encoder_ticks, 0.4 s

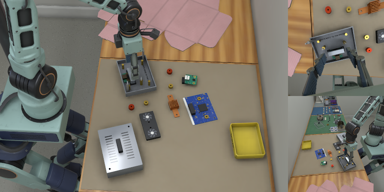R joints -63 3 -34 131 2 46 10, 313 168 70, 1 0 -100, 32 -95 0, 69. Torso joints 237. Base. Camera 417 -712 1176, -4 56 -82, 100 6 -1
1326,2086,1667,3539,2075,2571,2159,69,237,0,0,2048

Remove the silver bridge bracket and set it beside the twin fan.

1326,2090,1668,3541,2079,2567,2163,69,237,0,0,2048
